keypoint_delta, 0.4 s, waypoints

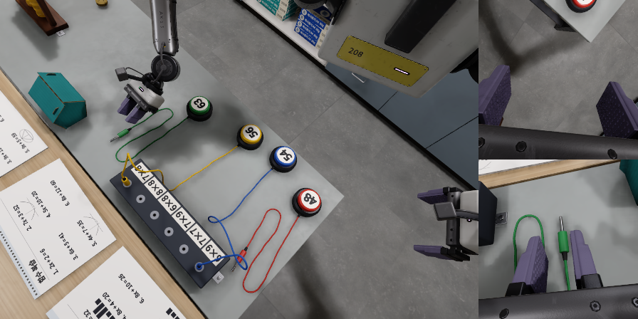R -234 701 451, -61 52 -60, -70 0 72, 28. L 430 484 111, -26 95 16, 30 -8 95, 94. Base. Camera 775, 11 90 42, 99 -13 0

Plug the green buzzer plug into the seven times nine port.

R483551482496498500497498501 L500500500
